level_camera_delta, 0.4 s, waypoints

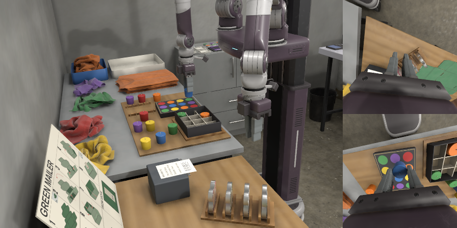R 38 518 1467, 0 100 0, 26 0 -97, 39. L 209 476 879, 1 100 -1, 45 -1 -89, 16. Base. Camera 634, -3 40 91, 100 8 0

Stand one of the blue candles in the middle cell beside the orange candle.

R513504346500500500461 L500500500 B500500500
